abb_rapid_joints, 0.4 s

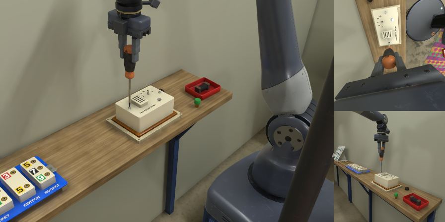R joints -17 29 69 0 81 -90, 523 139 259, 1 0 -100, -96 -29 -1, 31. Torso joints 524. Base. Camera -242 671 720, 61 -55 -57, -64 -76 4
MoveAbsJ [-16.6,29.3,69.1,0.1,81.0,-90.1], vmax, fine, tool0;
g_MoveTo 30.8;
Set_torso [524.5];
Set_base [0.0,0.0,0.0];

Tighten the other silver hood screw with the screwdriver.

MoveAbsJ [-16.3,29.2,69.6,0.5,80.4,-138.1], vmax, fine, tool0;
g_MoveTo 21.6;
Set_base [0.0,0.1,0.0];
